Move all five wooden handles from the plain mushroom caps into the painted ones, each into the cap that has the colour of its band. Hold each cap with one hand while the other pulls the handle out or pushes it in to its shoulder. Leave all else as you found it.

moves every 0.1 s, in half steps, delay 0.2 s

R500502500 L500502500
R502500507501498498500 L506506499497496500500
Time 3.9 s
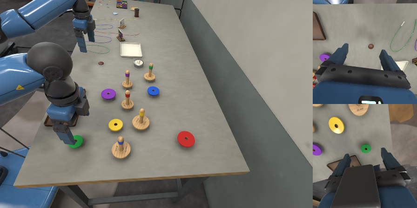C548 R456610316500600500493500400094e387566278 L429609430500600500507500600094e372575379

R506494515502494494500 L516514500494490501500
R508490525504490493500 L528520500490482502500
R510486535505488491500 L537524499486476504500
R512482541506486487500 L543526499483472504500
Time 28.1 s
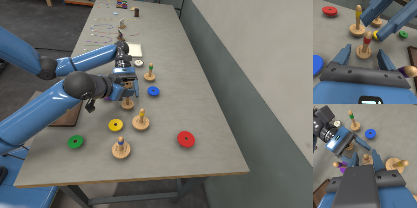C548 R487615367544561566583500444042e398607288 L486630367524547415404500472079e400615384

R502526504 L503524487
L502514494
R500506500
hold
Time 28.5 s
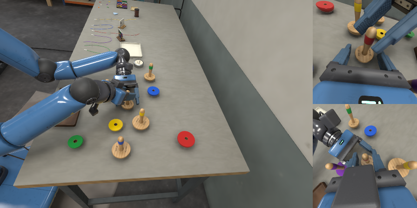C548 R487620368544562565583500444042e398607288 L487635364524547415404499472079e400616382

R500500500500500500460 L498500499501500498460
R500500500500500500460 L498500499501500498460
R500502500500500500460 L500502500500500500460
hold
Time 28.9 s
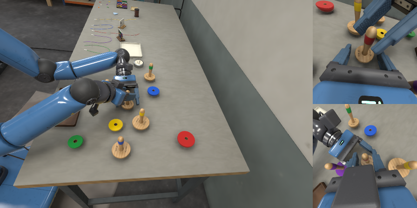C548 R488620368544562565583500444042e398607288 L487635364525547416404500472070e399616382

R500502500500500500463 L500502500500500500460
L500500500500500500490
L500500500500500500490
L500502500500500500490
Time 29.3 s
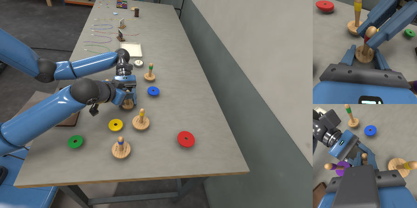C548 R488620368544562565583500444018e398607288 L487635364525547415404500472054e399616382

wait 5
R500496500501508498500 L498504499
R500490500501516498500 L497506500
R502482501501518498500
R503476500501516498500
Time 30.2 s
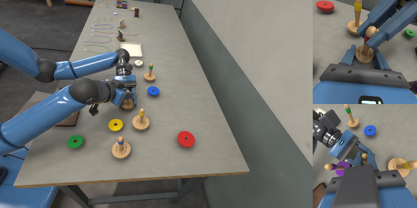C548 R488620368547562563581500441018e396607289 L487635364524547415404500472054e399616382

R501472498501510498500 L498506499
R500478497500504500500 L500502497
R498492499
hold
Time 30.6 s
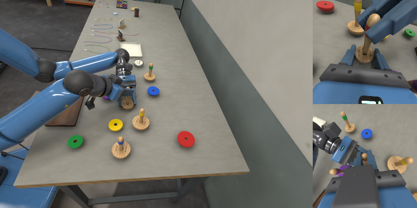C548 R488615368553561559574500433018e396607290 L487635364525547415404500472054e399616382

hold
hold
L500500500500500500525
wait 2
L500502500
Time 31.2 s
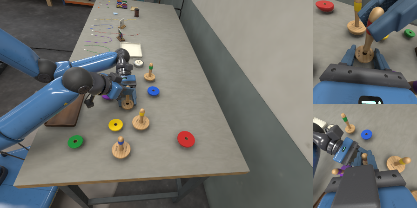C548 R488614368553561559574500433018e396607290 L487635364524547415404500472054e399616382

hold
hold
hold
hold
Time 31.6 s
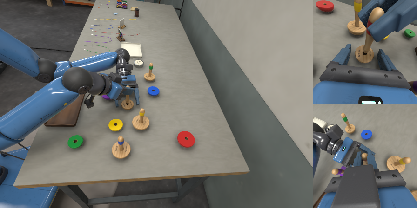C548 R488614368553561559574500433018e396607290 L487635364524547415404500472079e400616382

R505494497 L504494495500498500500
R516484490500498500500 L512478489499496502500
R527474483 L523462482499490502500
R536464475500498500500 L532448477499486502500
R544454472500496500500 L542438475499484502500
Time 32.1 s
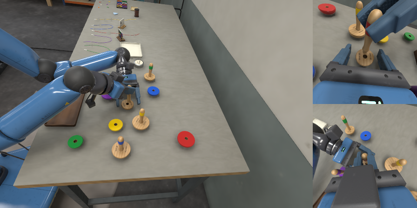C548 R491611366552561559575500434018e399605290 L490630361527547416405499468079e400615381

R551450467500496500500 L552428475499482504500
R555450462500496500500 L559428476499478504500
R559450460501496498500 L564430476499476502500
R560448456501494498500 L568442471499476502515
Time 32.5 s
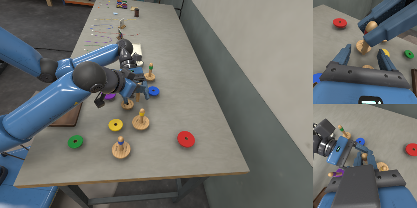C548 R502600359550561561577500436018e408597288 L501614356538548421411496455079e406612379

R562448450500494500500 L576458465502474501500
R561454449500496500500 L579486459503474500500
R557464451500496500500 L580516454503476500500
R554470451500496500500 L578534453503476500500
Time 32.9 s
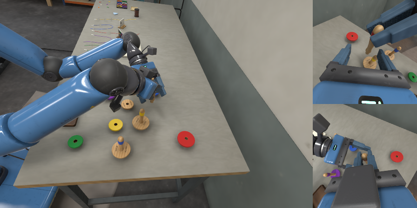C548 R516588349548561563579500439018e419585284 L517605348551549429421496439079e414606375

R551468451500496500500 L578536453504476498500
R545468452500496500500 L573540459503476497500
R539474457 L562546466503478497500
R532482462498498499500 L547550472501482496500
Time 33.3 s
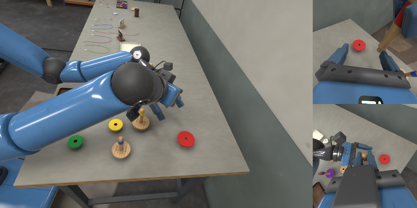C548 R527581338546561565582500442018e427572278 L534612338563549440432497427094e420602367

R528484466497496500500 L534550478501484496500
R523486472 L523544485501486496500
R517490480 L513536490501490496500
R510496488500500500500 L505526497501494498500
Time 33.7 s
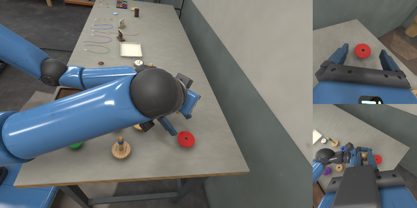C548 R534577330544562565583500444018e432561274 L543621333571548448442499419094e421600362

L500512497501496498500
hold
L498504499500500500500
hold
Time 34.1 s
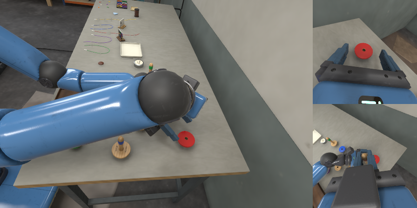C548 R535576329544562565583500444018e433558274 L543625332573547451444501417094e420601361

hold
L508508496
L516514490
L520518488
L520524488
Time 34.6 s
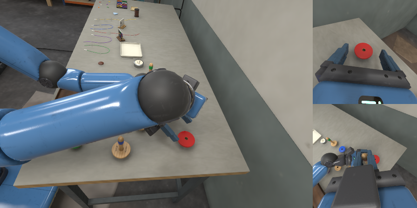C548 R535576329544562565583500444018e433558274 L545626331573547451444500417094e422599361

L519522487
L513522490
R498500499 L508520494
L507516495
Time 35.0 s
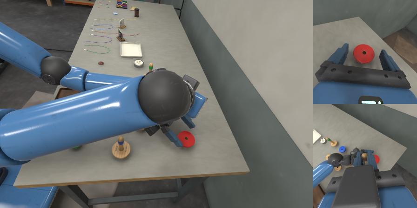C548 R535576329544562565583500444018e433558274 L549631329573547451444500417094e427593360

L505512497
L504510498
hold
hold
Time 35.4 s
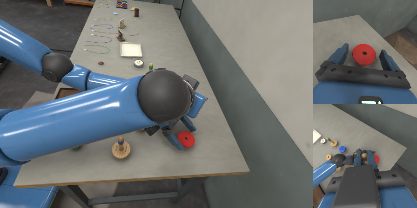C548 R535576329544562565583500444018e433558274 L550633328573547451444500417094e429590359

hold
L500502500500500500460
L500502500500500500460
L500502500500500500460
L500502500500500500460
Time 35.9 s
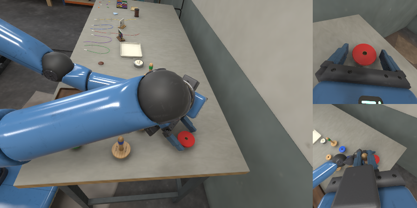C548 R535576329544562565583500444018e433558274 L551634328573547451444500417093e429590359

L500502500500500500460
L500502500500500500490
L500502500500500500490
L500502500500500500490
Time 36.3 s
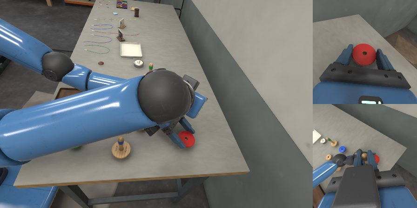C548 R535576329544562565583500444018e433558274 L551634328573547451444500417069e429590359

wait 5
L496494499
L491486498
L487474497
L483460496
L474448497
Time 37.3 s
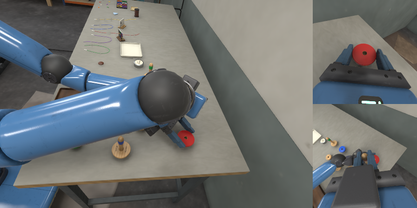C548 R535576329544562565583500444018e433558274 L548629327573547451444500417069e426594359

L467438496
L465434495
L468434494
L471440494
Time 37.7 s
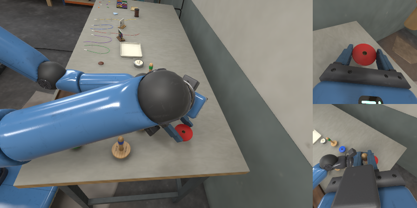C548 R535576329544562565583500444018e433558274 L542617327573547451444500417069e420602359

R500504500 L475450495
R500518500501500498500 L480462496
R500532500503500497500 L486472498
R500536500 L493486499
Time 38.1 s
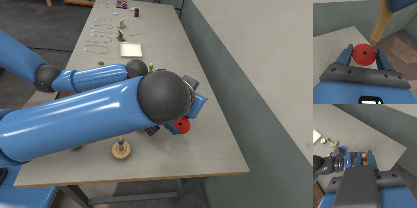C548 R535578329544561565583500444018e433559274 L537606326573547451444500417069e418604358

R500528500503500500500 L498496499
R500516500
hold
hold
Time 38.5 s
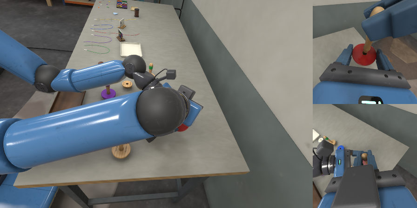C548 R535583329545560566583500444018e432563273 L536604326573547451444500417069e418604358

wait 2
R500508500
R500512500
R500512500
R500510500498502499500
